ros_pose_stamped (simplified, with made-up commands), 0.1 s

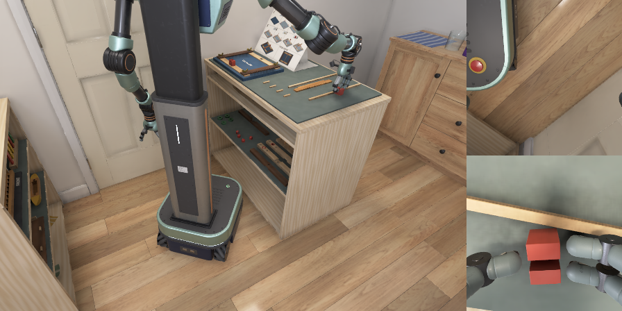R 385 -638 832, 0 0 -100, 86 -51 0, 34, tips 0 -26 129, 12 25 130, -12 25 130. L 80 286 549, 0 6 -100, 3 100 6, 126, tips 0 75 145, 12 -74 147, -12 -74 147. Base. Camera -1046 -465 1480, 76 20 -62, 26 -97 0
right_pose: {position: {x: 0.3847, y: -0.6383, z: 0.8325}, orientation: {x: 0.868, y: 0.497, z: 0.000, w: 0.000}}
right_gripper: {position: 0.0338}
right_thumb: {thumb_x: 0.0000, thumb_y: -0.0261, thumb_z: 0.1292}
right_index: {index_x: 0.0115, index_y: 0.0247, index_z: 0.1304}
right_middle: {middle_x: -0.0115, middle_y: 0.0248, middle_z: 0.1304}
left_pose: {position: {x: 0.0804, y: 0.2855, z: 0.5488}, orientation: {x: -0.013, y: -0.999, z: -0.031, w: 0.003}}
left_gripper: {position: 0.1261}
left_thumb: {thumb_x: 0.0000, thumb_y: 0.0751, thumb_z: 0.1454}
left_index: {index_x: 0.0115, index_y: -0.0741, index_z: 0.1465}
left_middle: {middle_x: -0.0115, middle_y: -0.0741, middle_z: 0.1465}
base: {forward: 0.0000, left: 0.0000, turn_left: 0.000}

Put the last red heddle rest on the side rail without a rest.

right_pose: {position: {x: 0.3842, y: -0.6389, z: 0.8326}, orientation: {x: 0.868, y: 0.497, z: 0.000, w: 0.001}}
right_gripper: {position: 0.0318}
right_thumb: {thumb_x: 0.0000, thumb_y: -0.0227, thumb_z: 0.1292}
right_index: {index_x: 0.0115, index_y: 0.0222, index_z: 0.1304}
right_middle: {middle_x: -0.0115, middle_y: 0.0224, middle_z: 0.1304}
left_pose: {position: {x: 0.0803, y: 0.2857, z: 0.5488}, orientation: {x: -0.013, y: -0.999, z: -0.031, w: 0.002}}
base: {forward: 0.0000, left: 0.0002, turn_left: 0.000}
